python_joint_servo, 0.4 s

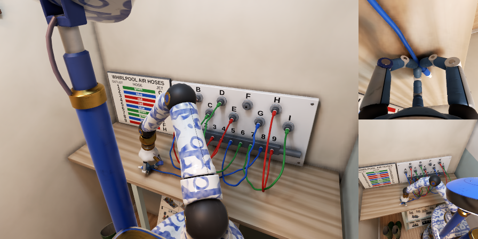R joints -37 47 24 96 -25 33 -58, 368 438 885, 5 16 -99, -65 75 9, 5, tips 0 -9 132, 11 6 133, -9 3 133. Torso joints 580. Base. Camera -292 -167 1655, 73 46 -50, 49 -87 -7
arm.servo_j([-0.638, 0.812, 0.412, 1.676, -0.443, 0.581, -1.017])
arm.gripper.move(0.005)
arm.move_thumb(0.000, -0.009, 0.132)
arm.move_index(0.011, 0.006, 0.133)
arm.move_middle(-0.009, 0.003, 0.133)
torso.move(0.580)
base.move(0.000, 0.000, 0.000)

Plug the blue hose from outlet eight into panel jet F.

arm.servo_j([-0.611, 0.623, 0.437, 1.767, -0.356, 0.670, -0.921])
arm.gripper.move(0.000)
arm.move_thumb(0.000, -0.004, 0.128)
arm.move_index(0.000, 0.001, 0.126)
arm.move_middle(0.002, -0.001, 0.125)
